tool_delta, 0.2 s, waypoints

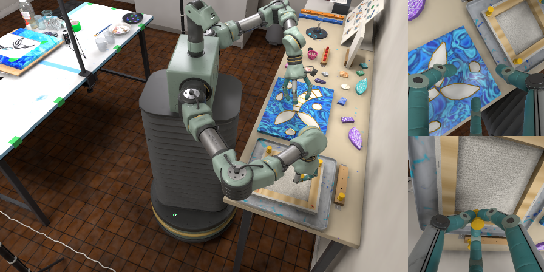R 364 973 695, 9 99 10, 64 -14 76, 6, tips 0 -9 145, 10 5 146, -11 6 145. L 400 884 1047, 15 89 -44, -37 -36 -86, 70, tips 0 43 147, 37 -22 147, -37 -22 147. Base. Camera 1074, 0 73 68, 100 0 0

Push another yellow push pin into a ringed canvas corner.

R584430490503503485512t500522486i472484477m527485479 L500500500500500501501t500501500i500500500m500500500 B500499500
